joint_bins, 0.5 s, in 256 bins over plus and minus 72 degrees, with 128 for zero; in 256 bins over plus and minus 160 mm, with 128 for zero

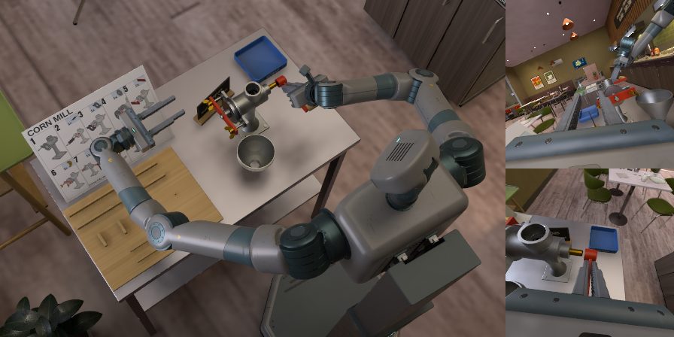R joints 53 29 -65 124 -157 97 67, 635 -85 181, 67 7 -74, 10 -99 0, 8. L joints 47 37 -31 48 -39 90 -107, 710 278 249, 9 -99 7, -96 -11 -24, 42. Torso joints 839. Camera -206 607 1920, 34 -23 -91, -50 -86 4

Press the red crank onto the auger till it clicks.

130 126 126 127 128 128 130 0 128 128 128 128 128 128 128 84 127
